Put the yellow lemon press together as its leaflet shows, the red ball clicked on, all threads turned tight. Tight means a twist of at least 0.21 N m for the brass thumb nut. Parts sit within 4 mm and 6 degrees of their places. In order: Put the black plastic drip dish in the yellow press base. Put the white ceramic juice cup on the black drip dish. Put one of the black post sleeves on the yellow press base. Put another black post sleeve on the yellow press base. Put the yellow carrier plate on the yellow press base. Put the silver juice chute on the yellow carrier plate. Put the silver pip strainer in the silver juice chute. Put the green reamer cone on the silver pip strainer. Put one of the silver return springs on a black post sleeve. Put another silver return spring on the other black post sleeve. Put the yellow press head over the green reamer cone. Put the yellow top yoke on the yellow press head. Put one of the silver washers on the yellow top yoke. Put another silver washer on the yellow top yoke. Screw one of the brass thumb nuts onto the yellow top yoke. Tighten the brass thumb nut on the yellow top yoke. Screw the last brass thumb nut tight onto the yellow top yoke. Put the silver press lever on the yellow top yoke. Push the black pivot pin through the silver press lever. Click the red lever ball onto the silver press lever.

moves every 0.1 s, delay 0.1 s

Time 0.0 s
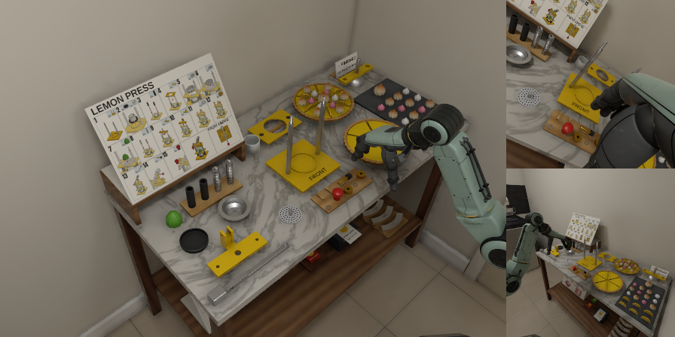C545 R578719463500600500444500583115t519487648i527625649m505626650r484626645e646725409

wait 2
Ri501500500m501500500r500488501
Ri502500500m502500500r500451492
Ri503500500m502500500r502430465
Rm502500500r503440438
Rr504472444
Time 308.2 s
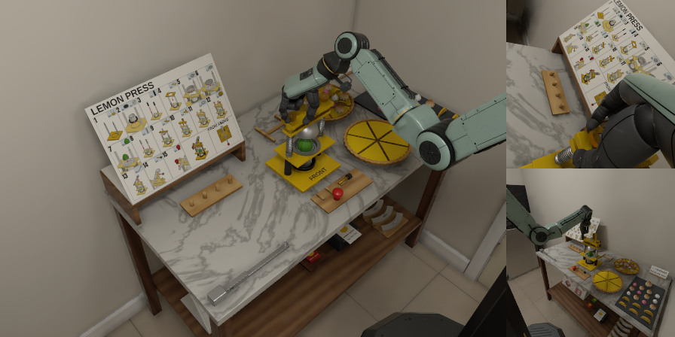C545 R530714513500600500401500510018t520531649i521584650m508552590r487548579e606678446

R501500517i498497499
R507500515t500499500i499495499
R510500512i500494499
R506499509i500493499
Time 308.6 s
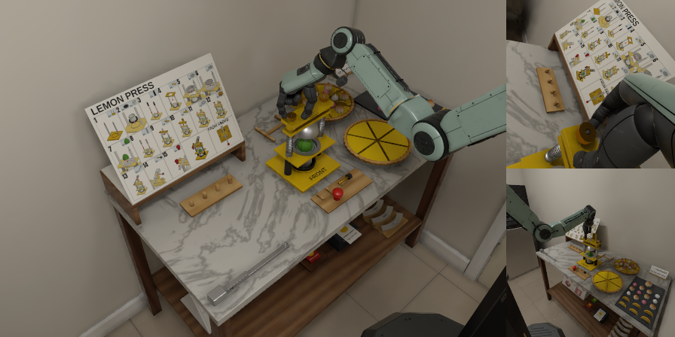C545 R531715519500600500401500511021t520530649i519587651m508552590r487548579e605676449

R485500506i501492499
R467500504i500493499
R475500498i500499500
R495500492i500502500
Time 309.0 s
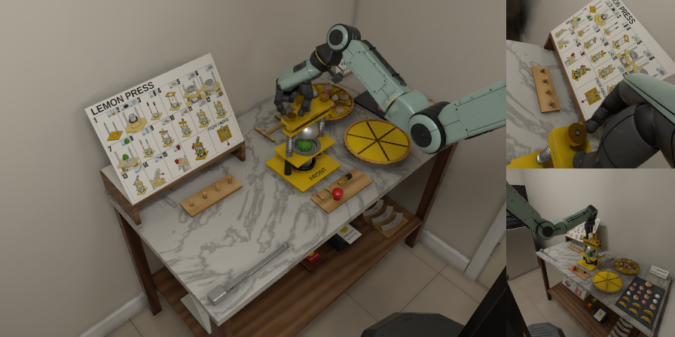C545 R524714522500600500401500511018t519529649i520580650m508552589r487548579e600672453

R504500488t501502500
R504499487t503503500i500502500
R502500491
R499500496t504504500
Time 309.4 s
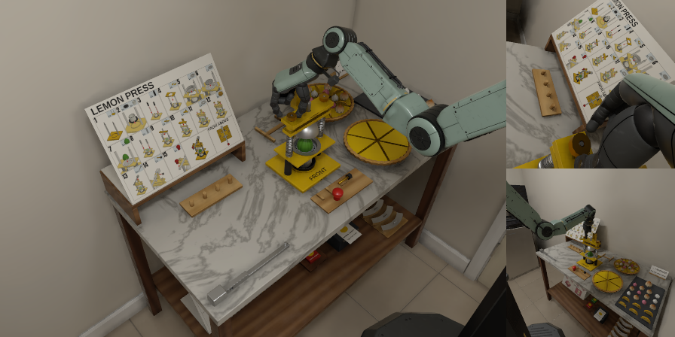C545 R525714517500600500401500511021t517527649i520582650m508552590r487548579e602675449

Rt504505499
Rt505506499
R498500498
R496500494t505507499
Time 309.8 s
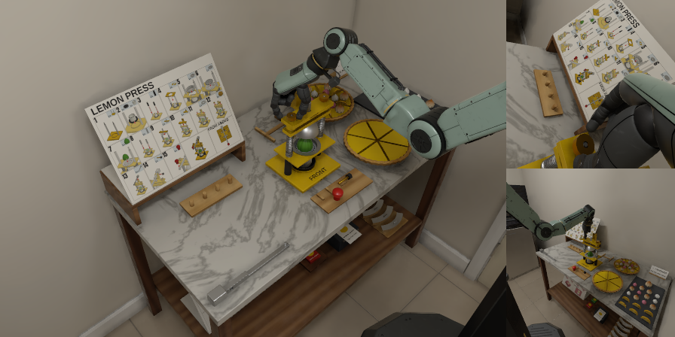C545 R525715517500600500401500511021t518527649i520582650m508552590r487548579e602675449

R493500489
R490500488t504508499
R492500489t502509499
R512500493t500510499
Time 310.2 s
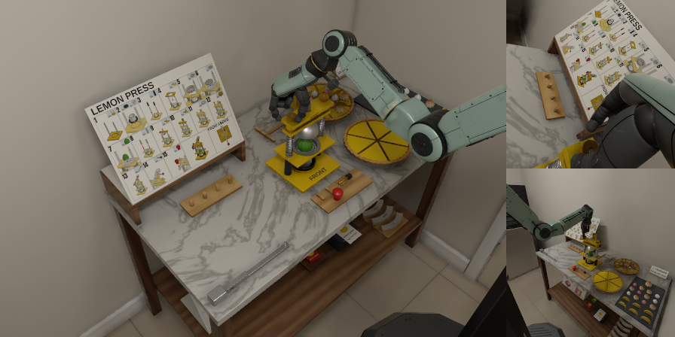C545 R522715513500600500401500511019t523529649i520582650m508552590r487548579e602676446

R532500496
R525500501t498499500
R505499507t497495500
R496500512
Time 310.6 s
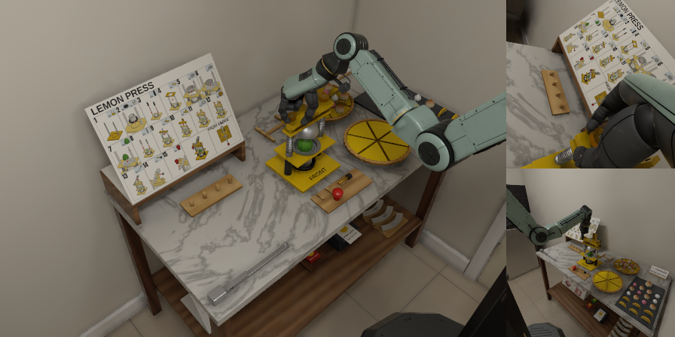C545 R530714512500600500401500511016t521533648i521585650m508552590r487548579e606678444

R496500515i499497500
R501500517t499498501
R507500516i499495500
R510500513i499494499
